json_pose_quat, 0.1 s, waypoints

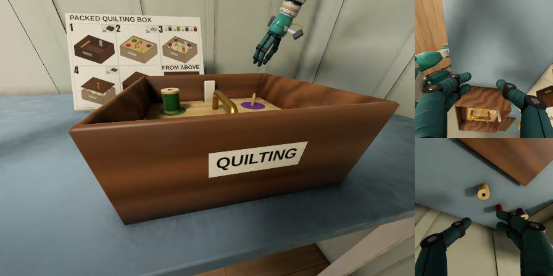R 672 -521 133, 37 13 -92, -32 95 0, 44, tips 0 -31 146, 12 30 147, -12 30 147. L 434 187 190, -5 -26 -97, 99 -16 0, 44, tips 0 31 146, 12 -30 147, -12 -30 147. Base. Head -25 32. Camera 180 -39 159, 77 -37 -52, -43 -90 0
{"right": {"position": [0.672, -0.521, 0.133], "rotation": [0.199, -0.160, 0.966, 0.034], "gripper": 0.044, "thumb": [0.000, -0.031, 0.146], "index": [0.012, 0.030, 0.147], "middle": [-0.012, 0.030, 0.147]}, "left": {"position": [0.434, 0.187, 0.190], "rotation": [0.084, 0.756, 0.641, -0.102], "gripper": 0.044, "thumb": [0.000, 0.031, 0.146], "index": [0.012, -0.030, 0.147], "middle": [-0.012, -0.030, 0.147]}, "base": [0.000, 0.000, 0.000], "head": [-0.443, 0.551]}

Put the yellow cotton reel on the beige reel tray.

{"right": {"position": [0.672, -0.521, 0.097], "rotation": [0.200, -0.161, 0.966, 0.032], "index": [0.012, 0.029, 0.147]}, "left": {"position": [0.434, 0.188, 0.190], "rotation": [0.083, 0.755, 0.642, -0.103]}, "base": [-0.001, 0.000, -0.001], "head": [-0.441, 0.551]}
